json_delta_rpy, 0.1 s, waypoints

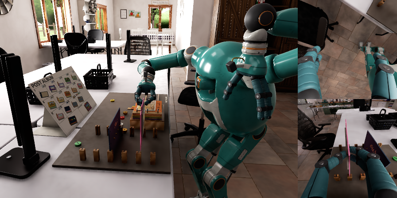R 496 41 935, 39 84 -37, 91 -42 1, 1, tips 0 -9 145, 12 10 146, -12 10 146. L 320 424 1053, 0 0 -100, 0 -100 0, 126, tips 0 75 145, 12 -74 147, -12 -74 147. Base. Camera 776 847 1275, -33 -88 -35, -94 35 1

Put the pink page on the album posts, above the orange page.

{"right": {"position": {"x": -12.4, "y": -33.6, "z": 54.2}, "rotation": {"roll": 0.0, "pitch": 0.0, "yaw": 0.1}, "grip": 0.00, "thumb": {"thumb_x": 0.0, "thumb_y": 30.4, "thumb_z": -20.4}, "index": {"index_x": 0.0, "index_y": -25.9, "index_z": -13.9}, "middle": {"middle_x": 0.0, "middle_y": -25.1, "middle_z": -13.2}}, "left": {"position": {"x": -0.1, "y": -0.6, "z": -0.5}, "rotation": {"roll": 0.0, "pitch": 0.0, "yaw": 0.1}}, "base": {"forward": 0.1, "left": 0.1, "turn_left": 0.0}}
